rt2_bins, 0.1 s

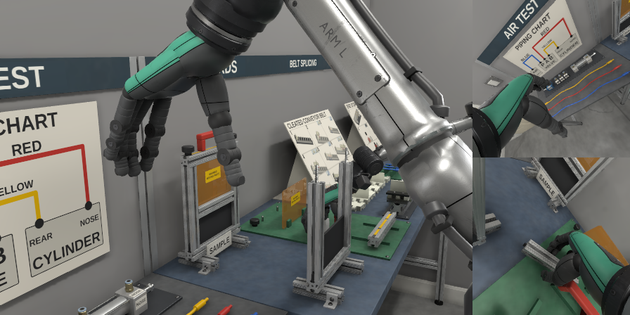R 494 -249 15, 1 -3 -100, 93 36 0, 42, tips 15 18 124, 24 74 125, 7 74 126, -10 40 66, -21 39 60. L 380 459 359, 0 0 -100, -100 0 0, 96, tips 15 12 123, 21 -106 124, 4 -106 125, -13 -107 122, -28 -104 102. Base. Camera 105 806 465, 51 -83 -21, -85 -52 -2

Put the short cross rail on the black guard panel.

0 129 125 128 130 129 127 148 128 129 128 128 128 128 128 128 128 128 128 128 128 128 128 128 128 128 128 128 128 0 128 128 128 128 128 128 128 128 128 128 128 128 128 128 128 128 128 128
